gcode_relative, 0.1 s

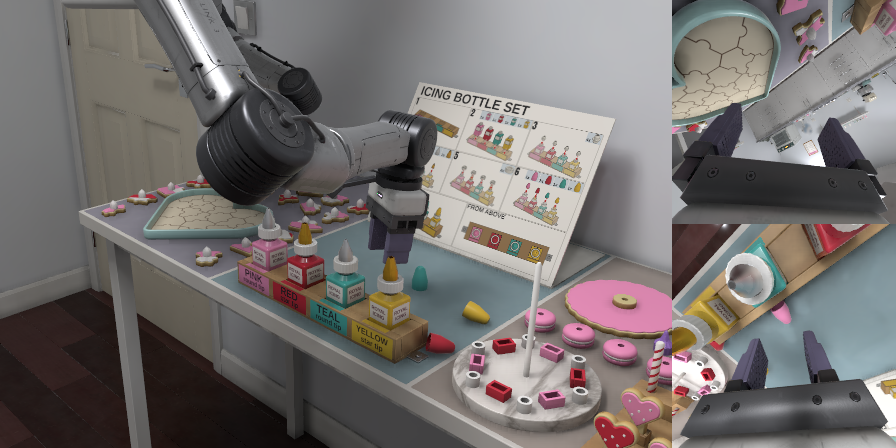R 380 -153 105, -11 -5 -99, -41 91 0, 46. L 114 181 140, -50 -59 -64, 18 -79 59, 94. Base. Camera 363 -1196 570, -6 92 -38, 100 6 0

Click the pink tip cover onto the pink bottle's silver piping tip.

T1 G91 G1 X-2.8 Y-1.1 Z-13.6 A-0.5 B-0.1 C3.8 S45.9
